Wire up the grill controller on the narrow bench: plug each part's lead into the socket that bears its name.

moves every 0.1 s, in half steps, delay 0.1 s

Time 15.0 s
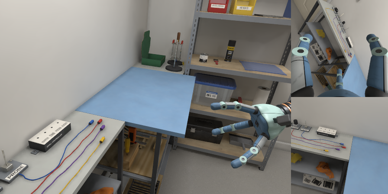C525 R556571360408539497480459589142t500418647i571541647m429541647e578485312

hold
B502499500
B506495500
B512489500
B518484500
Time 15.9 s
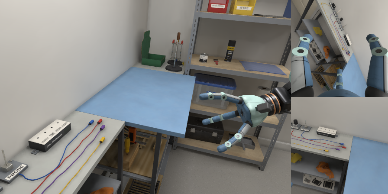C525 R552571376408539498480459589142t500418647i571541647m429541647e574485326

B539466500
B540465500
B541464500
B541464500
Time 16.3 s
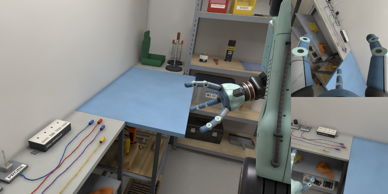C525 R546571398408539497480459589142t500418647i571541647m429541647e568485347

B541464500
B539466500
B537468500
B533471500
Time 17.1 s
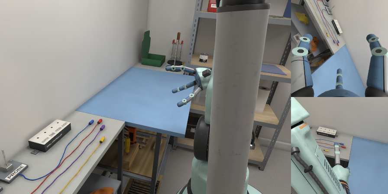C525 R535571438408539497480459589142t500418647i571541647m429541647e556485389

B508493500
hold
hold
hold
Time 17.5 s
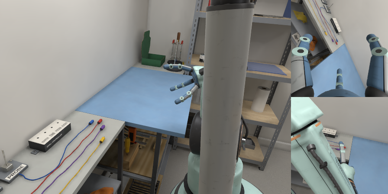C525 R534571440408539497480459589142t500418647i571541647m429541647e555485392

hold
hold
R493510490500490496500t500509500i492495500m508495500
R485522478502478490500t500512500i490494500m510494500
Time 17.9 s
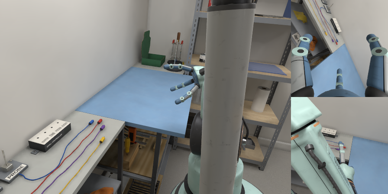C525 R534571439408539497479459589142t500419647i570541647m430541647e555485392

R474534468503466483500t500511500i491495500m509495500
R467544458503456479500t500508499i491495499m509495499
R467548452504448476500t500506500i491495500m509495500
R470550450506444475500t500505500i491495500m509495500
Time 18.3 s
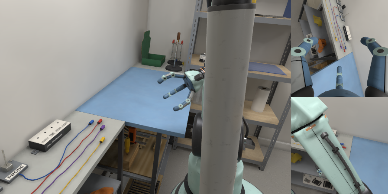C525 R528580431418551473450462578116t500433647i557533647m443533647e552486393

R476548454509442476500t500506500i490494500m510494500
R483544459512442479500t500507500i490494500m510494500
R490540463513442481500t500508500i490494500m510494500
R492536468514442483500t500508500i490494500m510494500
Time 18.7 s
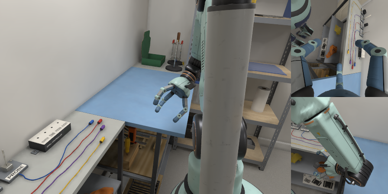C525 R524590421446566447417468546093t500441647i545526647m455526647e545486395

R495534476515442484500t500508500i490494500m510494500
R496530482515442484500t500508500i489494500m511494500
R497528488516442486500t500509500i489494500m511494500
R495526494517442490500t500512500i489494500m511494500
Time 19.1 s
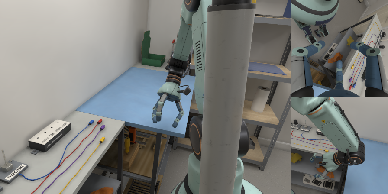C525 R524599415485578439403478496063t500453647i531518647m469518647e537487393

R492522502518442492500t500512500i489494500m511494500
R489520505516440492500t500512500i489494500m511494500
R484518509517440494500t500513500i495497500m505497500
R482516513518442496500t500513500i496498500m504498500
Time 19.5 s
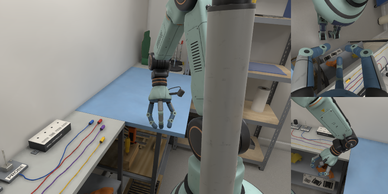C525 R523603416512584447411485456037t500467647i520512647m480512647e533487392

R476514515517442499500t500507500i498499499m502499499
R468512517515440500500t500508497i487492494m513492494
R462508518515440500500t500504500i499499500m501499500
R455506516516440501500t500508497i491495496m509495496
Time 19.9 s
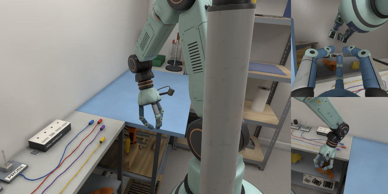C525 R516606421534589472444495417016t500480645i512507644m488507644e527487387

R448506515517440503500t500500501i505503502m495503502
R443504515515440504500t500499501
R437500511513442505500
R430498506514440507500
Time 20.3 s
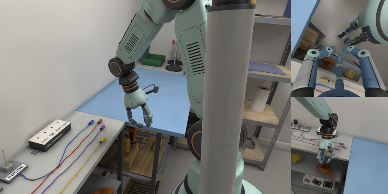C525 R506607424539592495480504402021t500480646i515509646m485509646e525487384

R423496500514440507500
R419494496514440507500
R415492488512440508500
R410490482512438508500
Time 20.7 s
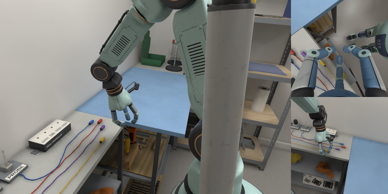C525 R486606424529592524530515406023t500480647i517510646m483510646e522487379

R408488472512440508500
R406486464510440508500
R414486462509446509500
R422488465508450507500
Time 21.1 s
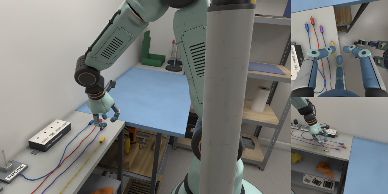C525 R466603418510591541566525429023t500480647i517510646m483510646e520486374

R442492474505462506500
R461494483504476505500
R483496492502490504500
R497500497
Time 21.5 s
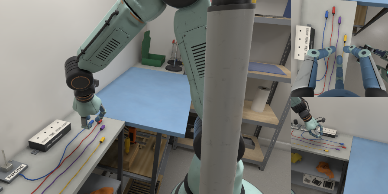C525 R456601414499589545578529445023t500480647i517510646m483510646e520486373

hold
R500500500500500500500
R501500502
R500506509503508505500
R501514517507518510500
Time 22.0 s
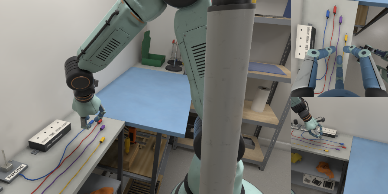C525 R456601414498589545577530444023t500480647i517510646m483510646e520487373

R501522526511530515500
R500528533513538518500
R500532538516544521500
R499532540517546523500
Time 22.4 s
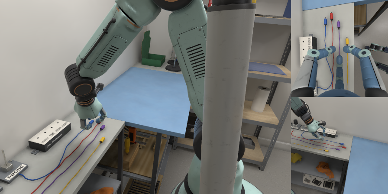C525 R456606420499586552561541433023t500480647i517510646m483510646e515489374

R499532540518546525500
R500534542518546525500
R499532540517546523500
R499532540517546523500
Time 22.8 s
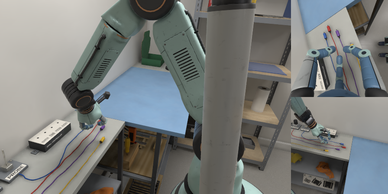C525 R457613429505578562528558424023t500480647i517510646m483510646e505495378

R500532538517544523500
R501528535514540520500
R501520526511528515500
R500514515507518510500
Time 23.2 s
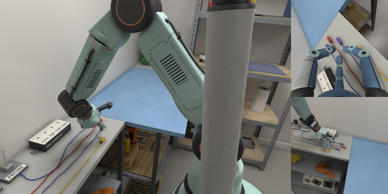C525 R457620438515572568490569429023t500480647i517510646m483510646e495504382

R499506507
R499502503501502502500
hold
hold
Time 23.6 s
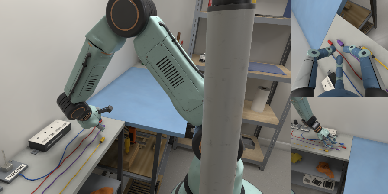C525 R457621440516571569483571431023t500480647i517510646m483510646e493505383

R504510514
R508520527
R510526537500502500500
R509530538
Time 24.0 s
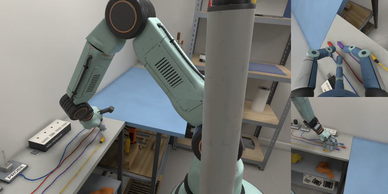C525 R458624444517571569483571431023t500480647i517510646m483510646e493506385

R507528534
R507526525
R505522515
R502518510
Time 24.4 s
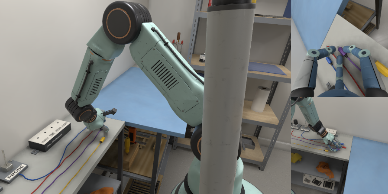C525 R460631450517571569483571431023t500480647i517510646m483510646e490511390

hold
hold
hold
Rt500503500i491495501m509495501
hold
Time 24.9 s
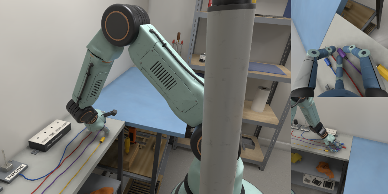C525 R460631451517571569483571431023t500480647i517509646m483509646e489512391

Rt500502500i491495500m509495500
Ri488495498m511496499
Ri485496496m514496497
hold
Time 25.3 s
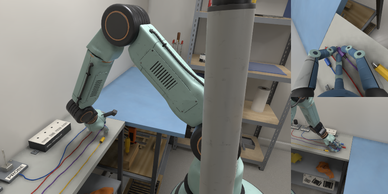C525 R460631451517571569483571431014t500483647i513505649m487505650e489512391

Rm514498495
hold
hold
R498482501498502501500
R496464500495504504500
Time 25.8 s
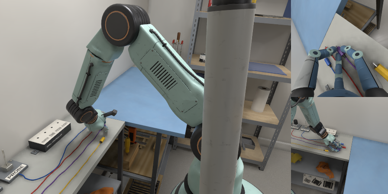C525 R460631451517571568483571431013t500483647i512504650m487504651e490511391

R486464502484512512500
R475476503470520521500
R467484504463524526500
R465484505462524528500
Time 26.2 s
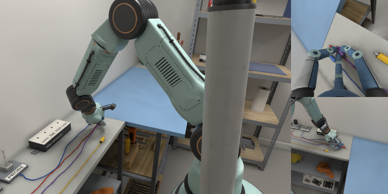C525 R457625451516580558470560425013t500483647i512504651m487504651e495507391

R465486505461526531500
R467486504460526532500
R467488504460526532500
R466490503460526532500
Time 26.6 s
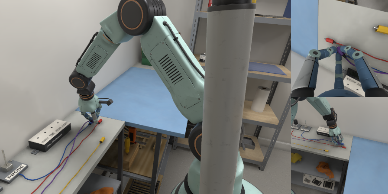C525 R448622451502596527443523421013t500483647i512504650m487504651e501505397

R466494503459526530500
R468498502461526529500
R470506501459526530500
R473512499459526530500
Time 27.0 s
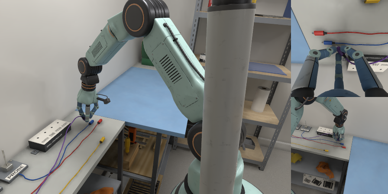C525 R440621451482598500427487433013t500483647i512504650m487504651e502508405

R475518498461524529500
R479520497468522526500
R485518496474516521500
R491512495482510513500
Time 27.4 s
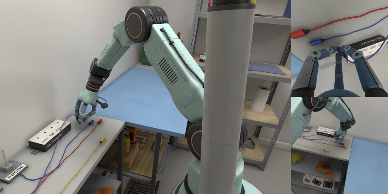C525 R434624451461590480423456453013t500483647i512504650m487504651e503514412

R496506500492506506500
hold
R501500497498500501500
hold
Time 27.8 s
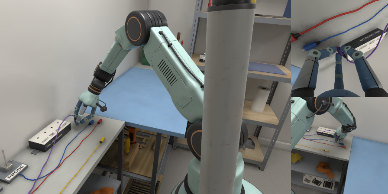C525 R432625450456587477424450458013t500483647i512504650m487504651e503515413

hold
hold
hold
R492500497501500497500
R484500494503500497500
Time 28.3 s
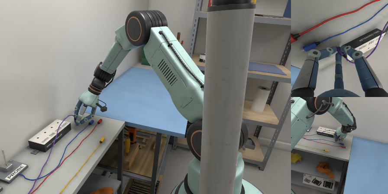C525 R432625450457587476424451459013t500483647i512504650m487504651e502515413

R481500491504500494500
R483502492505500491500
R483504492509500485500
R485504491512500479500
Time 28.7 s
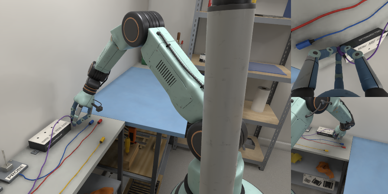C525 R429625448462590479421456457013t500483647i512504650m487504651e500516412

R482502491515500475500
R482502489514500474500
R482500491512500479500
R482500491509500485500
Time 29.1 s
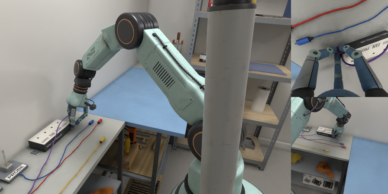C525 R426626447480597489415477453013t500483647i513499650m487499650e495517407

R483500492506500493500
R486500493
R491500495500500500500t500505499i488498495m511499496
Rt500509497m511500496
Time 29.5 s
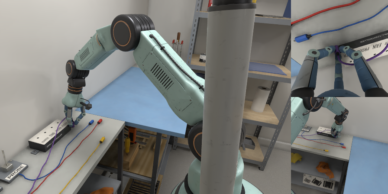C525 R425626446484598491414481453012t500479648i510501649m490501649e493518406

Rt500512496m511501496
Rt500515494
Rt500518492
hold
hold
